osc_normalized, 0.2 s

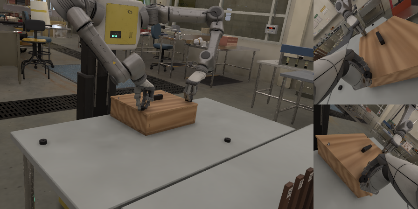R 552 -161 125, -1 1 -100, -27 96 2, 22, tips 15 31 134, 26 69 136, 7 70 135, -11 44 66. L 548 165 126, 1 -2 -100, -27 96 -3, 22, tips 15 -30 134, 26 -69 136, 6 -68 135, -10 -44 66. Base. Camera 1502 -965 529, -70 65 -30, 66 75 10

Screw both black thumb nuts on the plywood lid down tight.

[0.000, 0.001, -0.001, 0.000, 0.013, -0.664, 0.86, 0.000, 0.000, 0.000, 0.000, 0.000, 0.000, 0.000, 0.000, 0.000, 0.000, 0.000, 0.000, 0.000, -0.003, 0.002, 0.009, 0.002, -0.664, 0.85, 0.000, 0.000, 0.000, 0.000, 0.000, 0.000, 0.000, 0.000, 0.000, 0.000, 0.000, 0.000, 0.000, 0.000, 0.000]
